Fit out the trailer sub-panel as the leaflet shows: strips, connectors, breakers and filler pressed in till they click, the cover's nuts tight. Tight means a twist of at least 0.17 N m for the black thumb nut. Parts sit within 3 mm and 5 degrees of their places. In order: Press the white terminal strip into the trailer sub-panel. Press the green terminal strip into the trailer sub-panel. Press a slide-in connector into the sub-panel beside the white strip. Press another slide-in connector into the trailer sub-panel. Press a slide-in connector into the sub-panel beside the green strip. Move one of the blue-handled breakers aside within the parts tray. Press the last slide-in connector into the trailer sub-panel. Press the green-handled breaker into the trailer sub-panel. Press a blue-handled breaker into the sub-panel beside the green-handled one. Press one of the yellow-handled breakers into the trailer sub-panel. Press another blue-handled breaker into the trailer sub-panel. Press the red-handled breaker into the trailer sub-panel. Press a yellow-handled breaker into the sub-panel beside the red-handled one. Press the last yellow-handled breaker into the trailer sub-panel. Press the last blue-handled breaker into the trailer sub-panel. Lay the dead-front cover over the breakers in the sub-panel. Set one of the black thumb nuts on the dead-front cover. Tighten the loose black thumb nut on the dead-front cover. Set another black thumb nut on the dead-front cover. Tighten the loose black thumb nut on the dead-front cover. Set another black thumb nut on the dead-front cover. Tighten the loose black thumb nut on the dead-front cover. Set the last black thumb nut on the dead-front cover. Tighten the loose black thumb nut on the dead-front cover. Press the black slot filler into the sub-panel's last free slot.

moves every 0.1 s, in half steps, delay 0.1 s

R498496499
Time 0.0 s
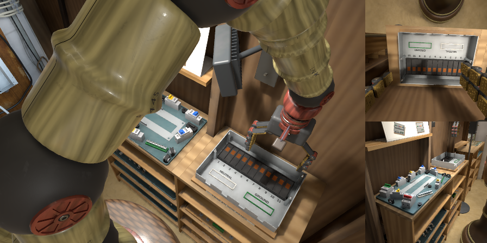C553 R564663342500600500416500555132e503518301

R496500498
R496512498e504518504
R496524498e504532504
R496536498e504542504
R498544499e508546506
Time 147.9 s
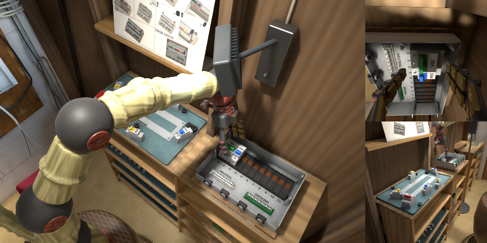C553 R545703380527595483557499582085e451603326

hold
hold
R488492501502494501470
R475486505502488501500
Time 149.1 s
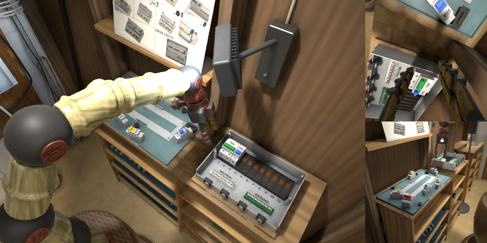C553 R522697388528596501517495598056e435597315

R444496539503462499500
R446496540503462499500
R449498544503462499500
R452498550503464499500
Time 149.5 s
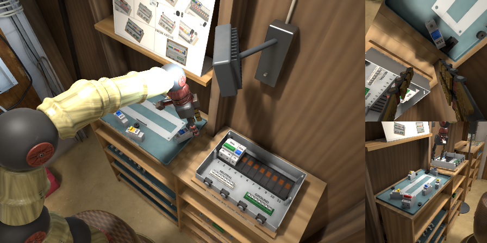C553 R510696397528595510488493599055e429596312

R453498553502464496500
R454498555503462495500
R454498555504462496500
R458498557504464496500
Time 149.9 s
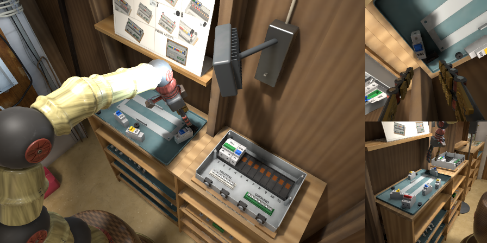C553 R498697411527594520457493590056e427596313

R459498560504464493500
R458498562504464493500
R458500562504464493500
R460500561505464491500
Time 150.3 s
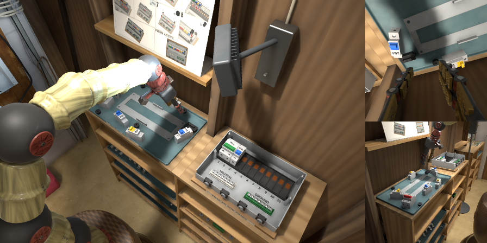C553 R490697423526592527437495578055e427596316

R467500557505466491500
R469500552504472493500
R476504544504476493500
R482506536503482495500
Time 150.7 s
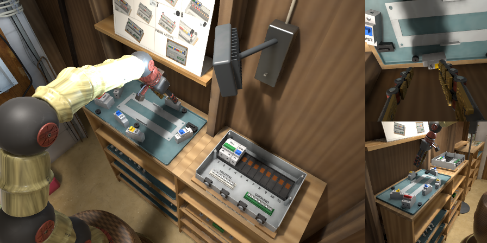C553 R483698435525590535421498561056e427597320

R489508526502488496500
R495512518502492496500
R500508509
hold
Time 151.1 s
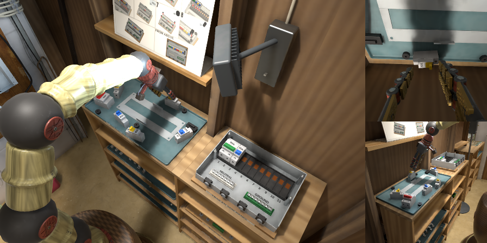C553 R481701441525589538416501554055e427599324

R502494496502500501500
hold
hold
hold
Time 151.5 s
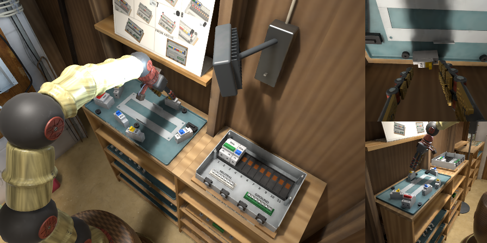C553 R481701441525589538416500554055e427599324

hold
hold
R503496495
hold
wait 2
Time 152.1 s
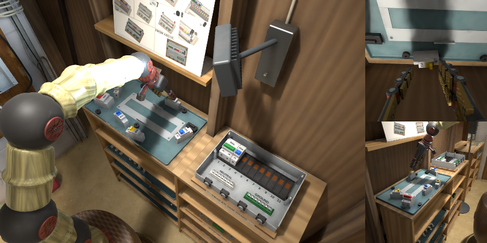C553 R481701441525589538416500554055e427599324

R503510504
R507522508
R509534513
R511538514
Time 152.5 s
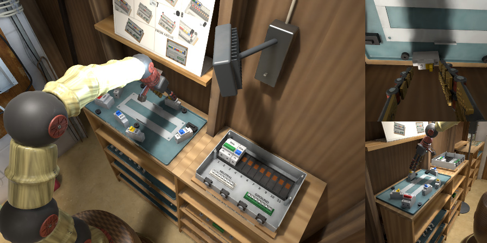C553 R482706443525589538416500554055e429600328

R511538514501500498500
R510532512
R507522508
R506512505
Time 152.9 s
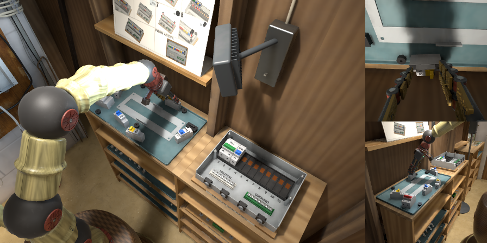C553 R485713446525589538416501554056e431603333

R502506501
R501500498
hold
hold
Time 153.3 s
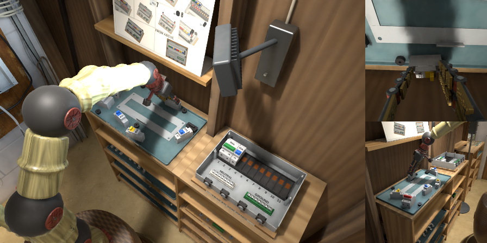C553 R485714447525589538416501554055e432603334

R499496497500500500478
hold
hold
hold
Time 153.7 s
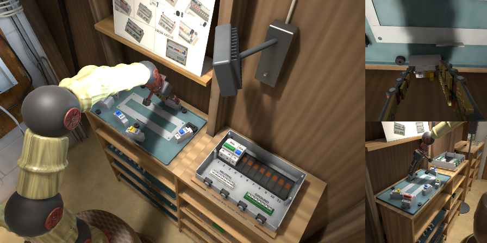C553 R485714447525589538416501554055e432603334

hold
hold
hold
hold
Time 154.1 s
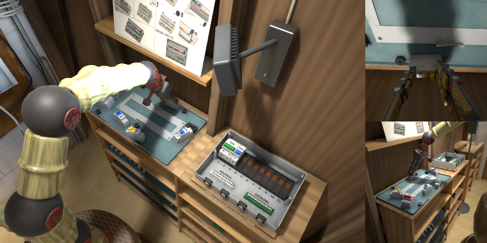C553 R485714447525589538416501554044e432603334

hold
hold
R502496496
R499484488
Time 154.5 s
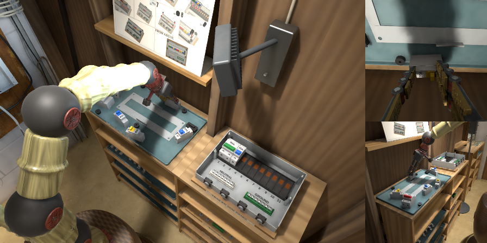C553 R485714447526589538416501554043e432603334

R500470478500498500500
R506458461500494500500
R516456441500490500500
R528458422500486500500
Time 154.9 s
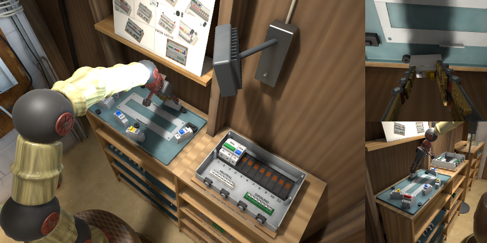C553 R486707439524589539414501550043e430600325

R538460412501482498500
R544462408499480497500
R546464405497480496500
R548468405497478496500
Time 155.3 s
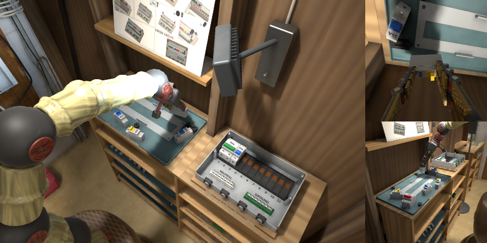C553 R495700420519588543407502537043e427596311

R549470404497478496500
R552472405496478498500
R555474405495478497500
R557478405495476497500
